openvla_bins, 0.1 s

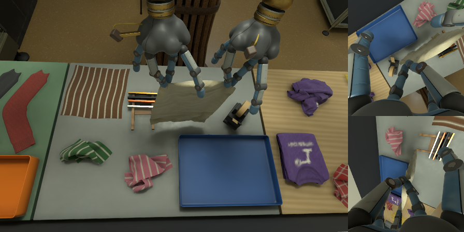R -24 -109 548, 3 67 74, 55 -63 54, 0, tips 0 -11 182, 115 0 177, -1 6 181, -115 0 177. L 177 -104 563, -20 66 73, -93 12 -36, 0, tips 0 11 182, 116 0 177, -2 -4 181, -115 0 177. Base. Camera 800, 7 -37 -93

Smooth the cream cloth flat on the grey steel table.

128 133 126 128 128 128 0 128 128 128 128 128 128 128 128 128 128 128 128 128 132 126 128 128 128 0 128 128 128 128 128 128 128 128 128 128 128 128 128 128 128
